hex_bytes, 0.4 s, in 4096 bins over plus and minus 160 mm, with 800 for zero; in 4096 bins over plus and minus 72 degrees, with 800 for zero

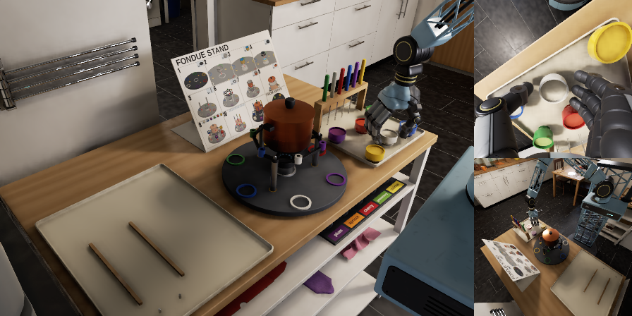R 492 686 1127, -3 100 0, -99 -3 -14, 74, tips 0 -50 176, 30 47 178, 0 47 178, -30 47 178. Camera 727, 0 57 82, 100 0 0

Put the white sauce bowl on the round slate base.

7FA80980A8008008009038008448018007B97FF8007BB7FF8007B5800
